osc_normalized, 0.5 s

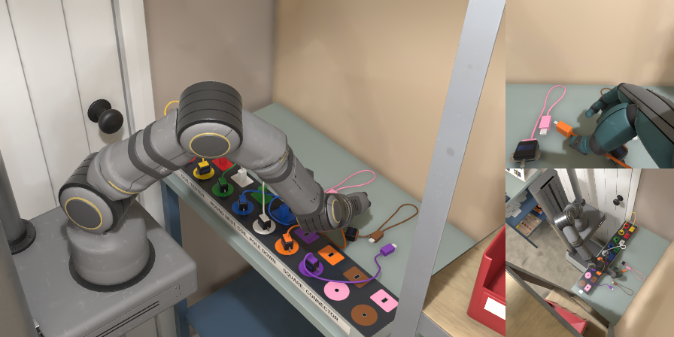R 511 -122 905, 28 60 -75, 92 -40 2, 21, tips 12 16 105, 12 63 105, 5 37 62. Base. Camera -251 -778 1838, 48 59 -65, 78 -62 1

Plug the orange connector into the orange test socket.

[-0.028, 0.003, -0.008, -0.002, 0.024, -0.173, 0.47, 0.000, 0.000, 0.000, 0.000, 0.000, 0.000, 0.000, 0.000, 0.000, 0.000, 0.000, 0.000]
